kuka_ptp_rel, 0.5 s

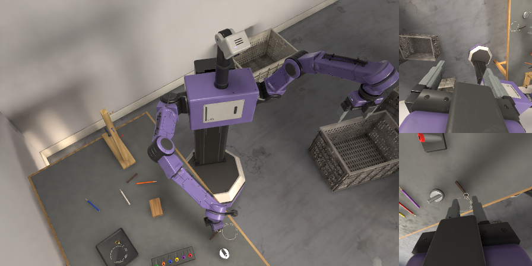R joints 106 18 50 72 -42 -75 143, 596 -130 120, 1 0 -100, -98 -18 -1, 32. L joints 165 4 -26 47 73 -159 45, 432 399 641, 0 0 -100, 0 -100 0, 94. Torso joints 786. Base. Camera 961 -252 1503, -54 9 -84, 17 99 -1

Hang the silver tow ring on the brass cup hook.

R: PTP_REL {A1 -7.50, A2 -4.61, A3 0.07, A4 -6.91, A5 -2.44, A6 2.86, A7 -13.13}
L: PTP_REL {A1 0.07, A2 0.05, A3 -0.09, A4 0.10, A5 -0.17, A6 0.17, A7 -0.27}
